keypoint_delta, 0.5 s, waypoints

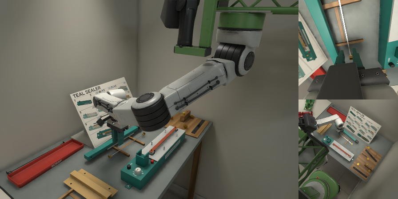R -133 545 804, 0 100 0, 80 0 -60, 27. Base. Camera 617, 1 37 93, 100 -3 0

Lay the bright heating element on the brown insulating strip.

R541524553509500492491499506 B500500500
